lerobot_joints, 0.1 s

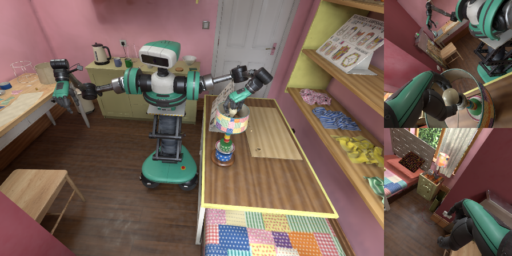R joints 38 72 21 108 88 -105 16, 416 -411 1149, 0 17 -99, 100 10 2, 39, tips 15 10 125, 15 83 126, 6 44 74, -10 40 66, -21 39 59. L joints 10 110 18 81 146 -104 -73, 380 425 1169, -1 0 -100, -12 99 0, 39, tips 17 -19 124, 24 -72 125, 7 -73 125, -10 -43 56, -22 -42 51. Torso joints 215. Base. Camera 1189 237 1705, -77 -2 -64, -6 100 3
{"right_j1.pos": 38.4, "right_j2.pos": 72.2, "right_j3.pos": 21.4, "right_j4.pos": 108.0, "right_j5.pos": 87.6, "right_j6.pos": -104.5, "right_j7.pos": 15.8, "right_grip.pos": 40, "right_thumb_x.pos": 15.3, "right_thumb_y.pos": 9.9, "right_thumb_z.pos": 124.6, "right_index_x.pos": 14.8, "right_index_y.pos": 83.5, "right_index_z.pos": 125.6, "right_middle_x.pos": 6.4, "right_middle_y.pos": 43.8, "right_middle_z.pos": 74.3, "right_ring_x.pos": -9.8, "right_ring_y.pos": 39.8, "right_ring_z.pos": 66.1, "right_little_x.pos": -21.2, "right_little_y.pos": 39.2, "right_little_z.pos": 59.4, "left_j1.pos": 10.0, "left_j2.pos": 110.2, "left_j3.pos": 18.1, "left_j4.pos": 81.5, "left_j5.pos": 146.4, "left_j6.pos": -104.0, "left_j7.pos": -73.0, "left_grip.pos": 41, "left_thumb_x.pos": 16.5, "left_thumb_y.pos": -18.9, "left_thumb_z.pos": 124.2, "left_index_x.pos": 24.2, "left_index_y.pos": -72.4, "left_index_z.pos": 125.2, "left_middle_x.pos": 6.6, "left_middle_y.pos": -73.4, "left_middle_z.pos": 125.4, "left_ring_x.pos": -10.3, "left_ring_y.pos": -42.7, "left_ring_z.pos": 55.6, "left_little_x.pos": -21.9, "left_little_y.pos": -41.8, "left_little_z.pos": 51.2, "t1.pos": 214.6, "forward.pos": 0.0, "left.pos": 0.0, "turn_left.pos": 0.0}

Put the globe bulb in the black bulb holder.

{"right_j1.pos": 38.5, "right_j2.pos": 72.2, "right_j3.pos": 21.3, "right_j4.pos": 108.0, "right_j5.pos": 87.6, "right_j6.pos": -104.5, "right_j7.pos": 15.8, "right_grip.pos": 40, "right_thumb_x.pos": 15.3, "right_thumb_y.pos": 9.7, "right_thumb_z.pos": 124.6, "right_index_x.pos": 14.8, "right_index_y.pos": 84.0, "right_index_z.pos": 125.6, "right_middle_x.pos": 6.4, "right_middle_y.pos": 43.8, "right_middle_z.pos": 74.3, "right_ring_x.pos": -9.8, "right_ring_y.pos": 39.8, "right_ring_z.pos": 66.2, "right_little_x.pos": -20.7, "right_little_y.pos": 39.1, "right_little_z.pos": 59.0, "left_j1.pos": 12.9, "left_j2.pos": 109.0, "left_j3.pos": 16.9, "left_j4.pos": 83.1, "left_j5.pos": 144.5, "left_j6.pos": -102.4, "left_j7.pos": -69.3, "left_grip.pos": 43, "left_thumb_x.pos": 16.5, "left_thumb_y.pos": -17.0, "left_thumb_z.pos": 124.2, "left_index_x.pos": 24.2, "left_index_y.pos": -74.4, "left_index_z.pos": 125.2, "left_middle_x.pos": 6.6, "left_middle_y.pos": -75.4, "left_middle_z.pos": 125.4, "left_ring_x.pos": -10.4, "left_ring_y.pos": -43.0, "left_ring_z.pos": 55.2, "left_little_x.pos": -21.3, "left_little_y.pos": -41.3, "left_little_z.pos": 51.6, "t1.pos": 214.6, "forward.pos": 0.1, "left.pos": 0.1, "turn_left.pos": 0.0}
